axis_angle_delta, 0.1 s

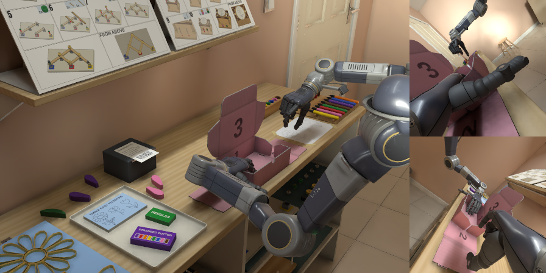R 488 -203 87, 12 36 -93, 7 93 37, 41, tips 15 7 120, 15 83 118, 6 44 75, -10 40 66, -21 39 60. L 498 71 -16, 5 -44 -90, 6 90 -44, 73, tips 123 -24 44, 22 -110 122, 4 -114 125, -13 -111 120, -29 -106 101. Base. Camera -114 1087 727, 54 -72 -44, -80 -60 2

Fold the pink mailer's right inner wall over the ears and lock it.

right position: 0.2 -0.3 -0.9; rotation: -0.89 -0.18 -0.42 1.2; gripper: 2.5; thumb: 0.2 1.5 -0.5; index: 0.1 -0.8 0.0; middle: 0.0 0.0 -0.2; ring: 0.0 0.0 -0.2; little: 0.0 0.0 0.0
left position: 0.1 0.0 -0.7; rotation: 0.67 0.58 0.46 1.0; gripper: 6.9; thumb: 0.0 0.0 0.1; index: -0.2 0.6 0.2; middle: -0.1 0.2 0.1; ring: 0.0 0.0 0.0; little: 0.0 0.0 0.0
base: 0.0 0.0 0.0
